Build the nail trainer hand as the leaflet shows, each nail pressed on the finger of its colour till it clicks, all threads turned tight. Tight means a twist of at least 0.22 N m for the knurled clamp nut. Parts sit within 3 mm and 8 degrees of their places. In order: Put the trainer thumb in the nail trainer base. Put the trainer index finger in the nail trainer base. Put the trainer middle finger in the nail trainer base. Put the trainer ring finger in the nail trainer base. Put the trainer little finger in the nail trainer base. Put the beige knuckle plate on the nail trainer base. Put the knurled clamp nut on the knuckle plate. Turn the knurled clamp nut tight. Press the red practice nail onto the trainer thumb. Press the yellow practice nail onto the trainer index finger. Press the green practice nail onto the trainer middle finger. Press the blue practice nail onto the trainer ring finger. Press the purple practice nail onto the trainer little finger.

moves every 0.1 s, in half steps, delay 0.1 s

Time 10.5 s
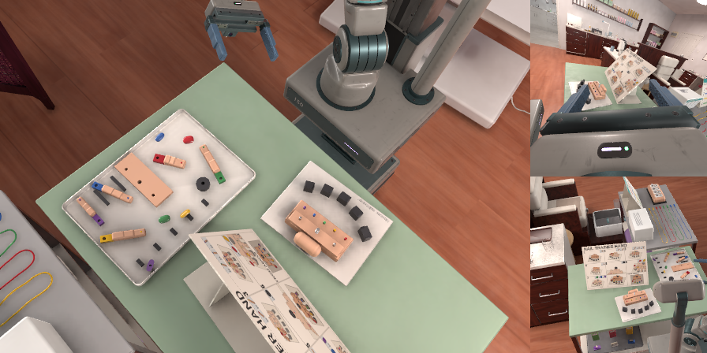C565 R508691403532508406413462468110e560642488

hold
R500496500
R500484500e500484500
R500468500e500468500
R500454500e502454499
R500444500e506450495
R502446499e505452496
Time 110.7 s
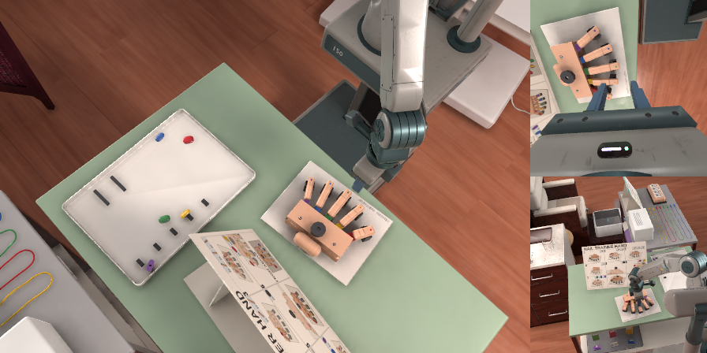C565 R572729354499600502569500573043e566616423

R498478501
R491460504500498500500
R460464520504492505500
R425486536510484510500
R400506547514476515500
R394514549513470518500
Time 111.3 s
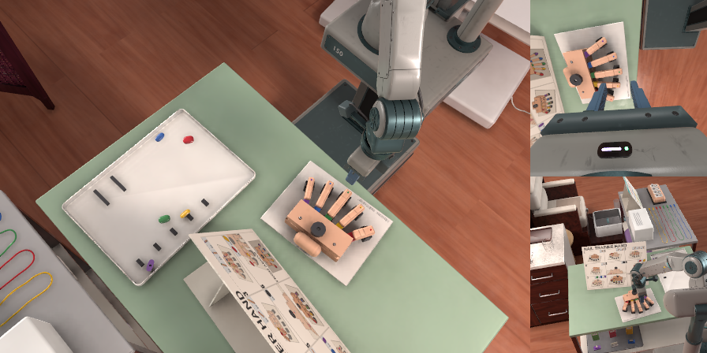C565 R565723358496600504565500576043e566614428

R397518549512468519500
R402516546513468520500
R407514542511470522500
R410514540510468523500
R413512540510468523500
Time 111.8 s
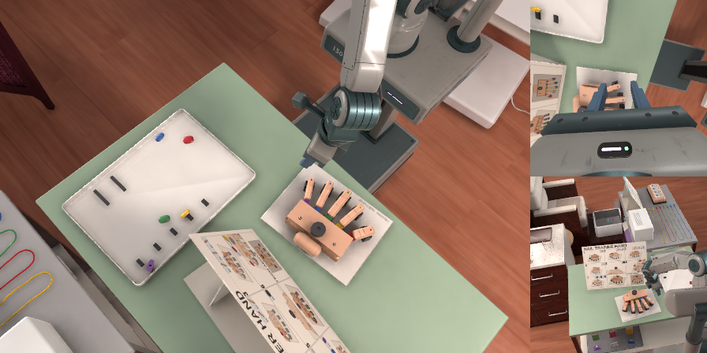C565 R540727369478597511542499591043e562615430

R413512537508468524500
R413512537506470525500
R412512536505468524500
R412512536504468525500e490500513
R412512536504468525500e487502512
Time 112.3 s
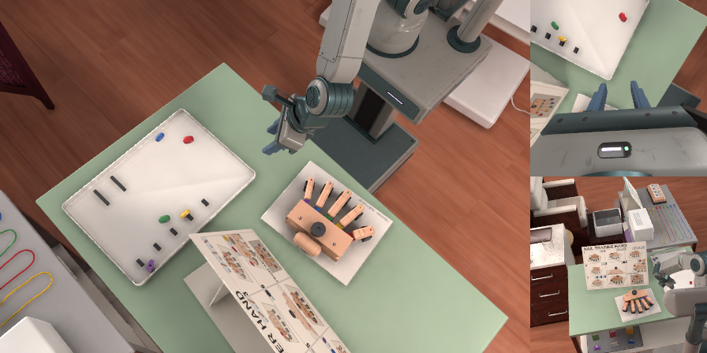C565 R518730378457590508516499599043e561614433

R410512537501468524500e486504511
R406512538501470524500e481506512
R401514541498470524500e472510513
R400518543498470524500e457516520
R406528541497474520500e442526526
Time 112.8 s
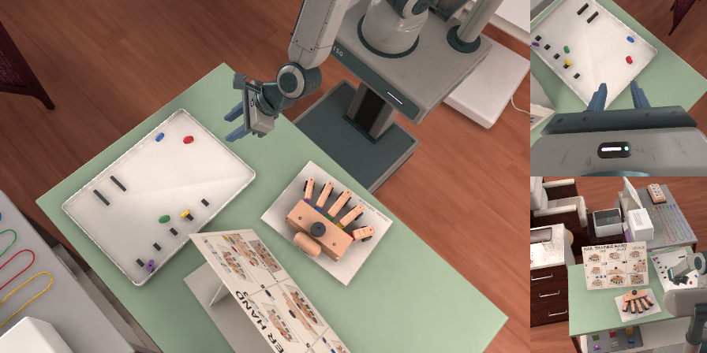C565 R495733387439579494489499599043e556616436

R418538537496480515500
R442544523497488510500
R471540512
R491528502
R498516501
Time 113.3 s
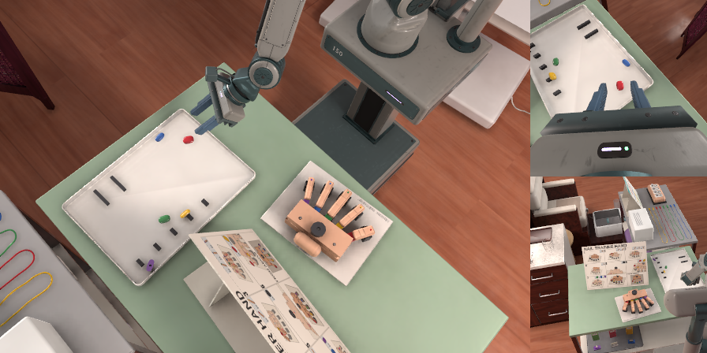C565 R477742394433572483474499597043e542623441

R498506501
R500504500
hold
hold
hold
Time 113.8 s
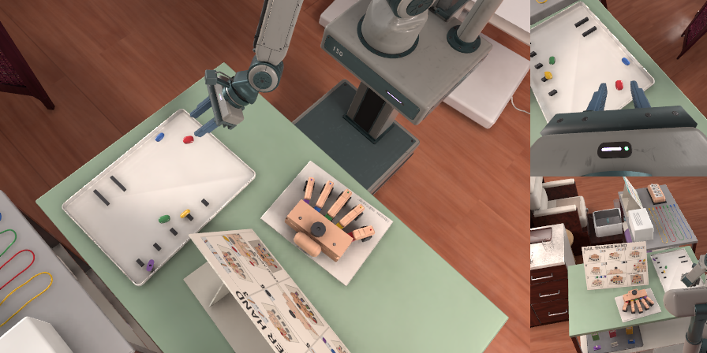C565 R477744394432572483474499597043e540625440

R486518495500500500489
R471536492
R464554492502498499500
R470556493
R482550496
R490536497
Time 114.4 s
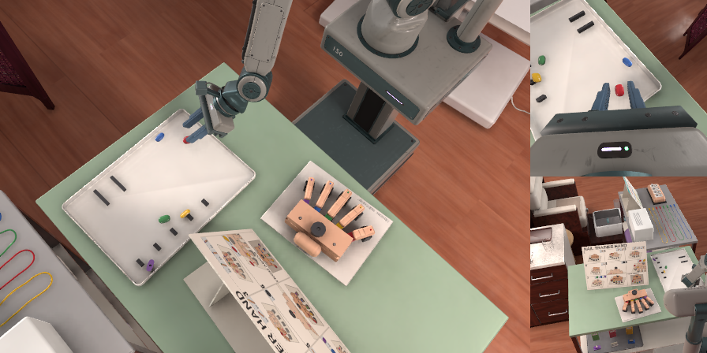C565 R471753392433572483473498596032e532633438

R497518500
hold
hold
hold
R500500500499500498486
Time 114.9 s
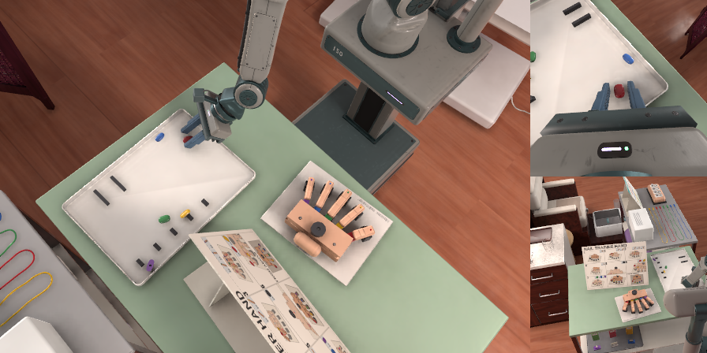C565 R470758392433572483473498596032e529637438

hold
R500500500500500500500
hold
hold
hold
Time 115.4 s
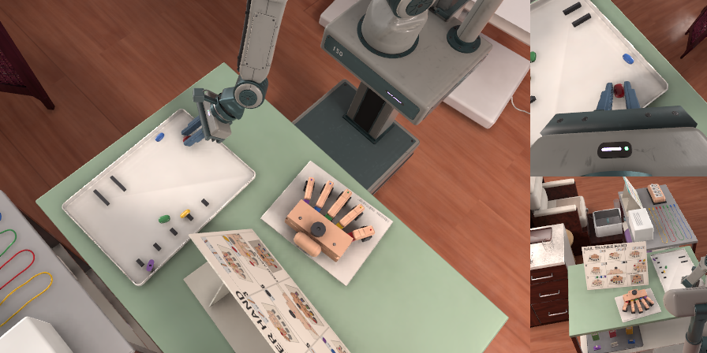C565 R470758392433572482473499596020e529637438

R502478499500500500490
R505454496500500500490
R523428488500500500490
R545424476
R574442459500498500500
R593472451
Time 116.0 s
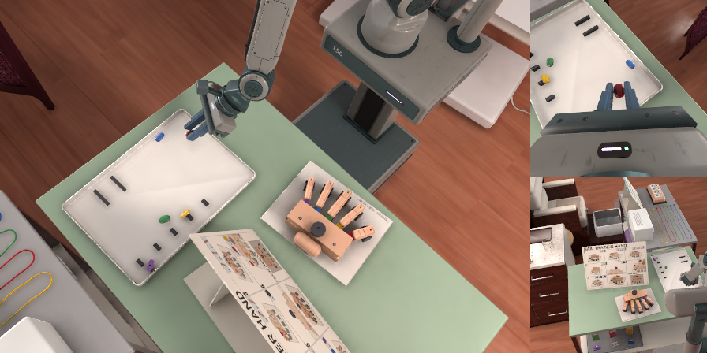C565 R475746390433572482473499596020e538628438

R604492445500498500500
R604496442500498500500
R605496444500498500500
R605498444500498500500
R604500445500498500500
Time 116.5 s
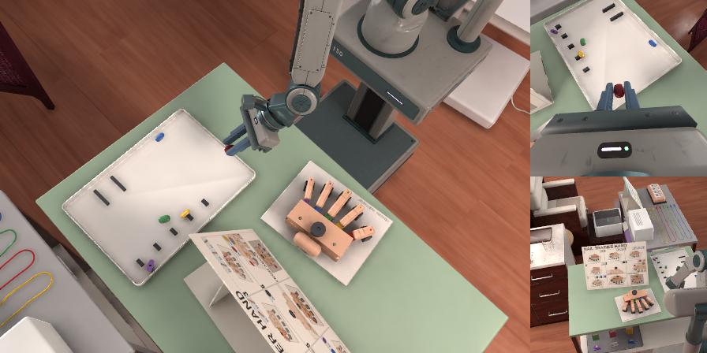C565 R500742377433572481471499596020e549623429

R607498445502496499500
R607498445
R605496444500498500500
R605498444500498500500
R605498444500496500500
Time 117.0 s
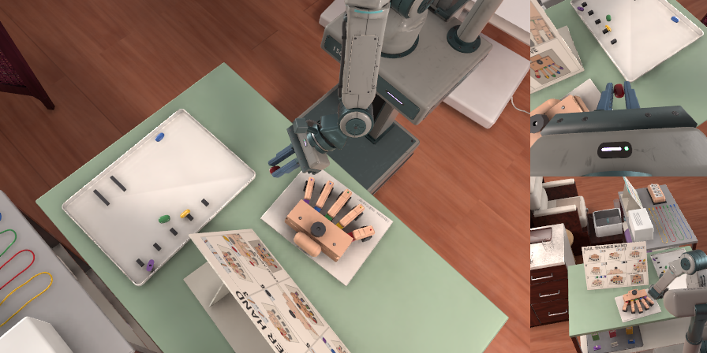C565 R526741364434572480469498595020e558622419

R605498444
R604498445500498500500
R604498445500498500500
R607498445500496500500
R607496445
